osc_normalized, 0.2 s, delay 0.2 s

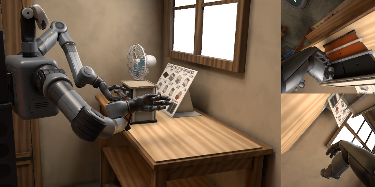R 518 -357 935, 52 -85 12, 83 53 15, 50, tips 17 14 124, 27 80 125, 6 80 125, -13 40 67. L 518 -7 922, 96 -28 0, 9 33 94, 24, tips 17 -27 124, 25 -67 125, 6 -67 125, -13 -40 66. Base. Camera -305 -1362 1262, 55 80 -21, 82 -57 1

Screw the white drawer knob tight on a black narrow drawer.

[0.000, 0.000, 0.000, 0.000, 0.000, 0.000, -0.04, 0.000, 0.000, 0.000, 0.000, 0.000, 0.000, 0.000, 0.000, 0.000, 0.000, 0.000, 0.000, 0.000, 0.000, 0.000, 0.000, 0.000, 0.000, 0.50, 0.000, 0.000, 0.000, 0.000, 0.000, 0.000, 0.000, 0.000, 0.000, 0.000, 0.000, 0.000, 0.000, 0.000, 0.000]
